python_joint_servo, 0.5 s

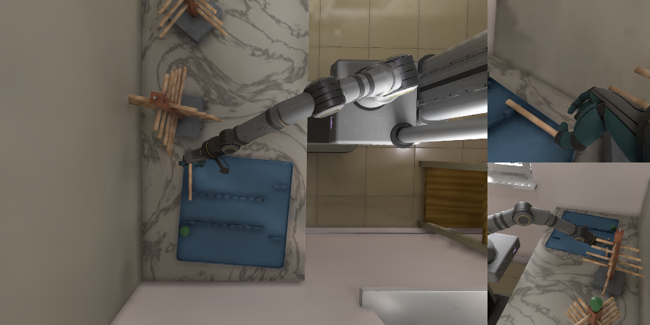R joints -18 63 6 65 25 -2 -1, 677 276 75, 20 40 -89, 98 -1 21, 11, tips 15 23 91, 14 56 92, 5 37 62. Torso joints 570. Base. Camera 516 226 1106, -3 3 -100, -100 -1 3
arm.servo_j([-0.318, 1.100, 0.097, 1.136, 0.444, -0.039, -0.025])
arm.gripper.move(0.011)
arm.move_thumb(0.015, 0.023, 0.091)
arm.move_index(0.014, 0.056, 0.092)
arm.move_middle(0.005, 0.037, 0.062)
torso.move(0.570)
base.move(0.000, 0.000, 0.000)

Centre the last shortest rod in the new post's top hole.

arm.servo_j([-0.284, 1.268, 0.162, 0.956, 0.399, -0.023, -0.050])
arm.move_thumb(0.014, 0.022, 0.091)
arm.move_index(0.014, 0.056, 0.091)
